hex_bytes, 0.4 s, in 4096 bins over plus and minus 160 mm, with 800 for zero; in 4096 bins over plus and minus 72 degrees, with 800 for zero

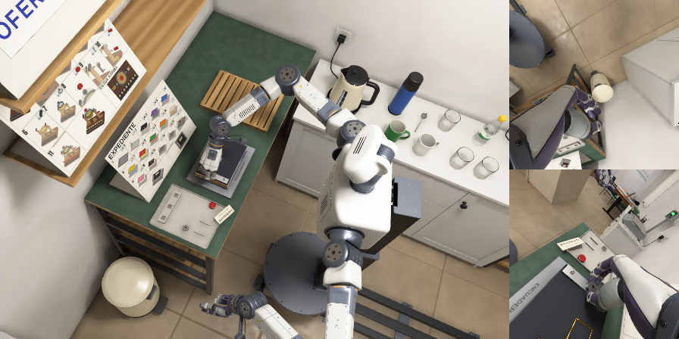R -16 1613 803, -3 100 -1, -27 -2 -96, 15, tips 15 33 123, 23 63 124, 6 64 125, -10 42 56, -22 41 51. L -22 1543 250, -93 31 19, -30 -95 4, 10, tips 15 -34 124, 24 -59 125, 7 -60 125, -10 -40 66, -21 -39 59. Camera 1703, 9 89 45, 100 -10 0

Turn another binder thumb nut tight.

80780780A80D7EAA50FE07FC7C282080981680E80181F80D8008008008008008007FF800800800800800E5E800800800800800800800800800800800800800800800
